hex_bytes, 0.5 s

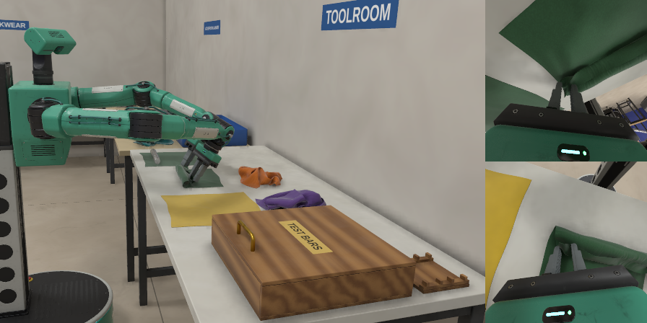R -166 495 1713, -48 87 -12, -61 -23 76, 21. L -225 496 1919, -48 87 -13, -35 -32 -88, 18. Base. Camera 1378, 1 24 97, 100 -4 0

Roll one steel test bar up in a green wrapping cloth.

7CD7D874E8297A381EBCC8267BF75283E837829BF6800800800
